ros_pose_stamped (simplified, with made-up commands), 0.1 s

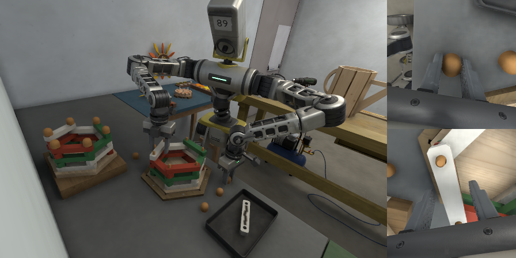R 475 -53 107, 0 0 -100, -28 96 0, 50. L 363 212 13, 0 0 -100, 97 -26 0, 26. Base. Camera 956 367 553, -76 -43 -48, -53 84 9
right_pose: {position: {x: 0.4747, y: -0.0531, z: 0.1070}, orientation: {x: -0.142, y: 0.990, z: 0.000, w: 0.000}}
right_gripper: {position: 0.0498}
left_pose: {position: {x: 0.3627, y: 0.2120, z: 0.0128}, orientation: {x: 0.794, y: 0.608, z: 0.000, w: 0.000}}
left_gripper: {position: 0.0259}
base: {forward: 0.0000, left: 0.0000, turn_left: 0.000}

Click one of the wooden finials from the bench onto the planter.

right_pose: {position: {x: 0.4747, y: -0.0531, z: 0.1120}, orientation: {x: -0.142, y: 0.990, z: 0.000, w: 0.000}}
left_pose: {position: {x: 0.3627, y: 0.2120, z: 0.0198}, orientation: {x: 0.794, y: 0.608, z: 0.000, w: 0.000}}
left_gripper: {position: 0.0159}
base: {forward: -0.0001, left: 0.0000, turn_left: 0.000}
